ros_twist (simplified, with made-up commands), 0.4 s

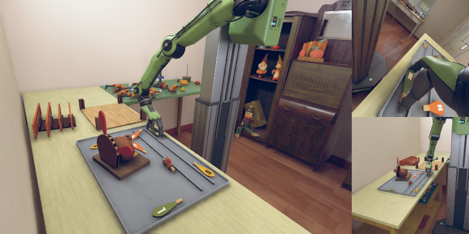R -209 -366 20, 3 -3 -100, 99 10 2, 96, tips 15 -11 123, 24 106 124, 7 105 125, -10 40 66. Base. Camera 621 -870 495, -73 57 -37, 59 80 6

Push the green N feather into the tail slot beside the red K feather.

twist: {linear: {x: 0.000, y: -0.005, z: 0.025}, angular: {x: 0.05, y: 0.00, z: 0.00}}
gripper: {position: 0.096}
thumb: {thumb_x: 0.000, thumb_y: 0.003, thumb_z: 0.001}
index: {index_x: 0.000, index_y: 0.000, index_z: 0.000}
middle: {middle_x: 0.000, middle_y: 0.000, middle_z: 0.000}
ring: {ring_x: 0.000, ring_y: 0.000, ring_z: -0.007}
cmd_vel: {linear: {x: 0.000, y: 0.000}, angular: {z: 0.000}}
